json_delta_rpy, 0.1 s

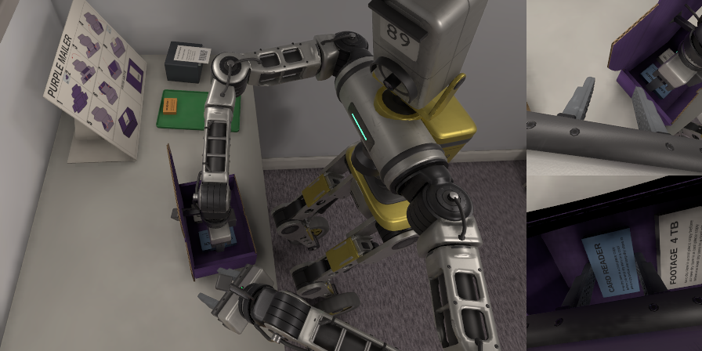R 439 48 18, -1 0 -100, 0 -100 0, 53. L 475 206 153, 47 -56 -69, -77 -64 0, 52. Base. Camera 495 419 892, -21 -50 -84, -96 27 8

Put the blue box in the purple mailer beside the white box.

{"right": {"position": {"x": -0.5, "y": 0.2, "z": 0.1}, "grip": 0.57}}
